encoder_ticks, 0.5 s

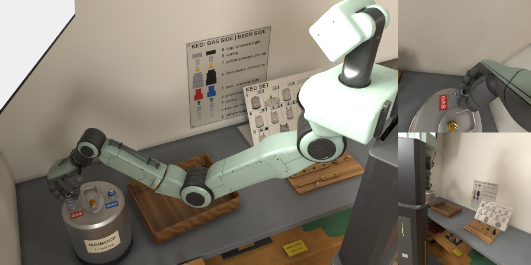R joints -29 46 73 -1 -82 2, 737 383 1064, 0 0 -100, 89 46 0, 21, tips 19 32 149, 31 73 150, 9 71 150, -13 51 67. Torso joints 699. Base. Camera -234 819 2115, 51 -58 -64, -76 -64 -3
1717,2575,2877,2038,1111,2066,21,19,32,149,31,73,150,9,71,150,-13,51,67,699,0,0,2048

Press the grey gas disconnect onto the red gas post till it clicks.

1717,2576,2877,2038,1110,2066,40,20,24,148,32,83,150,9,85,149,-13,50,74,699,0,0,2048
